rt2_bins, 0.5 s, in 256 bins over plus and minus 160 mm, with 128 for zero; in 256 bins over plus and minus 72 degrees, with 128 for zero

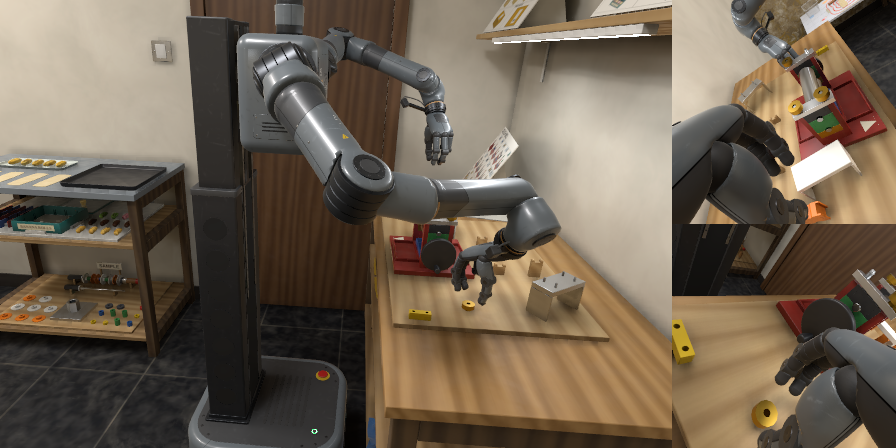R 488 -225 809, 1 1 -100, -51 86 0, 47, tips 17 15 123, 26 78 125, 6 78 125, -13 40 67. L 447 269 985, 0 0 -100, -28 96 0, 35, tips 17 -21 123, 26 -72 124, 6 -72 124, -13 -40 67. Base. Camera 238 -1076 1283, -5 93 -37, 100 7 4

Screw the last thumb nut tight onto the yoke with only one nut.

0 127 128 110 128 128 128 168 128 134 128 128 121 128 128 121 128 128 128 128 128 128 128 128 128 128 162 128 128 128 128 128 128 128 128 128 128 128 128 128 128 128
